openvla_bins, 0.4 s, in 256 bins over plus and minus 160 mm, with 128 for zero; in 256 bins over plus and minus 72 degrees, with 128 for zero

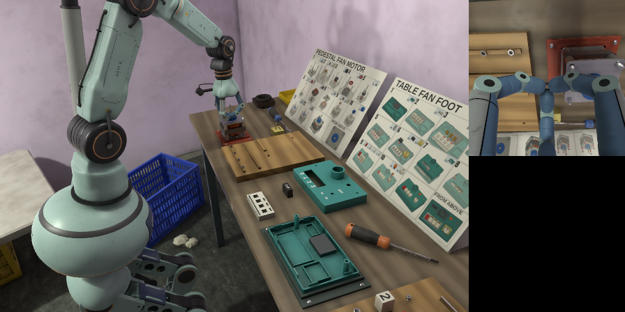R -20 -137 1275, 10 87 49, 29 -50 82, 6, tips 0 -11 133, 10 5 133, -9 6 132. Base. Camera 633, -9 -86 -50

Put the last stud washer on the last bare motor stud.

117 116 148 128 128 128 0 128 128 128 128 128 128 128 128 128 128 128 128
